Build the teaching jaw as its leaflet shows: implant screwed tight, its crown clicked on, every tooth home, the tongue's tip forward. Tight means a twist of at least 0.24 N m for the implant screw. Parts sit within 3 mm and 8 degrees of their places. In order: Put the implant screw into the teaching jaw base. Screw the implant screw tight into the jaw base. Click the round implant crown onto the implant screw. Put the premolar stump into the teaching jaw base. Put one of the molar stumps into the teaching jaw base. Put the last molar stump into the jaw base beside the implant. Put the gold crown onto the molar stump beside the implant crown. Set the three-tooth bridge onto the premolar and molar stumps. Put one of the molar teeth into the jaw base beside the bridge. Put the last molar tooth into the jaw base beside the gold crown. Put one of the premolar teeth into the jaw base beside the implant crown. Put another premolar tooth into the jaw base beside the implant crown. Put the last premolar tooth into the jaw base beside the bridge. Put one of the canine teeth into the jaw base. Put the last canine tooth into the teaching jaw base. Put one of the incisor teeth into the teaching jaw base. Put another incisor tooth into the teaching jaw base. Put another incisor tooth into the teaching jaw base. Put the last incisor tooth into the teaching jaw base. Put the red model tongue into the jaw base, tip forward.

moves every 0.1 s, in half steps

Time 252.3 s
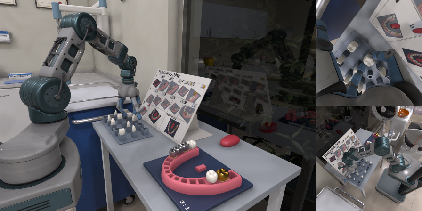C517 R459582483500600500551500414160t500374636i522500658m500625637r477500658e426481430

Ri484500493r514500494
Rr515500494
Ri484500493
Ri485500493r515500493
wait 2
R500484500
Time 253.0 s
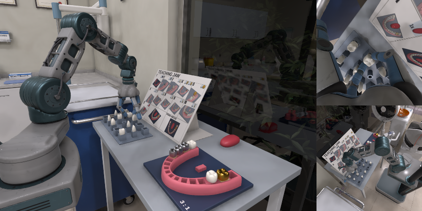C517 R459582483500600500551500414160t500374636i521500658m500625637r478500658e426481430

R500466500
R500448500
R502440496500498500500
R513442483500494500500
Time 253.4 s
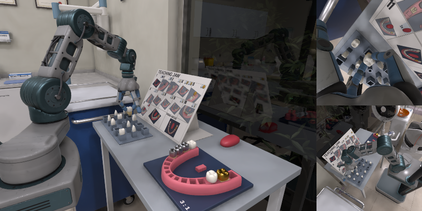C517 R459572483500600500551500414160t500374636i522500658m500625637r478500658e424479426

R526452464500488500500
R544470440500480500500e502484464
R558482420498472501500
R568490405498468501500
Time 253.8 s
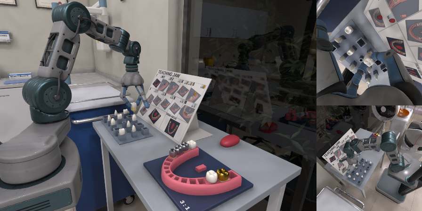C517 R467565472500600500563500422160t500374636i522500658m500625637r478500658e425475419

R575494399500466500500
R578494395500464500500
R575494394497464499500
R576494396497464499500
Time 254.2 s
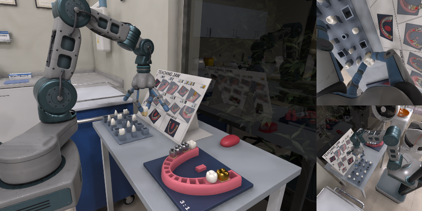C517 R483563450500600501581500441160t500374636i522500658m500625637r478500658e429472409

R576494396498464501500
R578494395498464501500
R576494396497464499500
R574494397499466498500
